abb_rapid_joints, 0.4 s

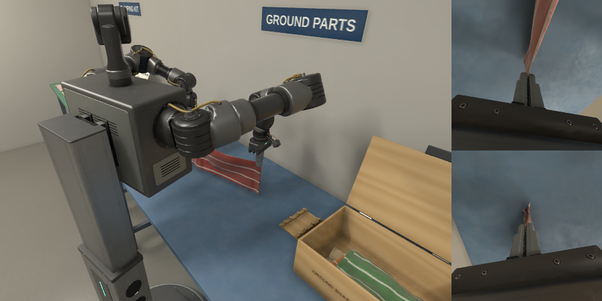R joints 99 25 -116 104 -67 3 77, 504 -197 164, -1 0 -100, -100 0 1, 2. L joints 100 28 -118 106 -65 2 -103, 502 216 164, 0 0 -100, -100 0 0, 2. Torso joints 863. Base. Camera -370 -711 803, 68 54 -49, 62 -79 -1
T_ROB_R: MoveAbsJ [98.9,25.5,-115.8,104.2,-66.6,2.8,77.4], vmax, fine, tool0;
T_ROB_R: g_MoveTo 2.3;
T_ROB_L: MoveAbsJ [100.4,27.5,-118.4,105.9,-64.9,2.4,-103.3], vmax, fine, tool0;
T_ROB_L: g_MoveTo 2.3;
Set_torso [863.2];
Set_base [0.0,0.0,0.0];

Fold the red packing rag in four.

T_ROB_R: MoveAbsJ [100.1,24.7,-115.4,101.0,-67.5,5.3,75.2], vmax, fine, tool0;
T_ROB_R: g_MoveTo 0.0;
T_ROB_L: MoveAbsJ [101.6,26.8,-118.1,102.5,-65.7,5.1,-105.6], vmax, fine, tool0;
T_ROB_L: g_MoveTo 0.0;
